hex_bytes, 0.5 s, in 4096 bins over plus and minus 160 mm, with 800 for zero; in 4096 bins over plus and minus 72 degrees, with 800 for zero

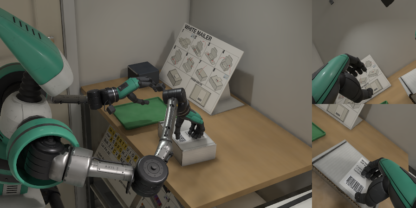R 126 931 1475, -14 99 5, 82 9 57, 46, tips 15 16 124, 21 77 126, 4 78 126, -13 78 121, -27 80 109. L -4 863 1647, 78 54 33, -49 84 -20, 45, tips 14 -17 124, 21 -77 125, 4 -77 125, -13 -77 121, -27 -80 109. Base. Camera 1834, 1 48 88, 100 -2 0

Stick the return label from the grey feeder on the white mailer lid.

7CB8F67D0800800800838800800800800800800800800800800800800800800800800800800800800800878800800800800800800800800800800800800800800800800800800
